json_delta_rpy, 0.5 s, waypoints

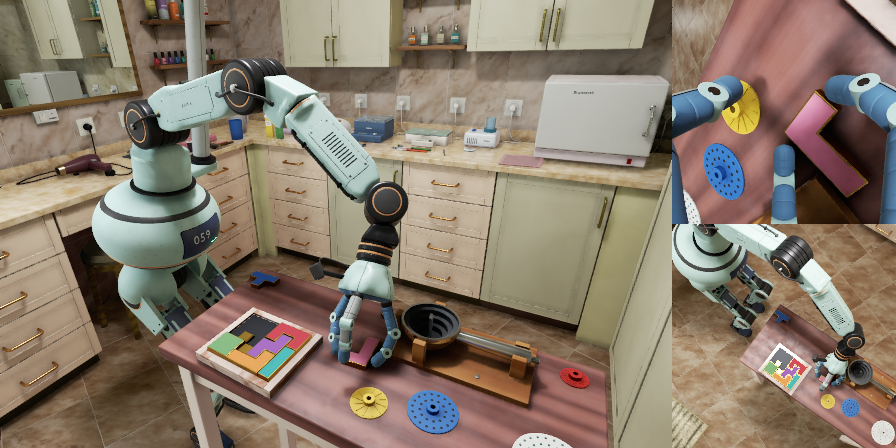R 605 -287 32, -1 -62 -79, 2 79 -62, 64, tips 0 -40 147, 35 20 147, -35 20 146. Base. Camera 798 -749 499, -38 82 -42, 91 40 -4

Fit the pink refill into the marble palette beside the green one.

{"arm": {"position": {"x": -0.2, "y": 0.4, "z": -5.4}, "thumb": {"thumb_x": 0.0, "thumb_y": 0.0, "thumb_z": 0.3}, "index": {"index_x": 0.4, "index_y": -0.2, "index_z": 0.1}, "middle": {"middle_x": -0.2, "middle_y": -0.2, "middle_z": 0.5}}, "base": {"forward": -0.1, "left": -0.1, "turn_left": 0.0}}
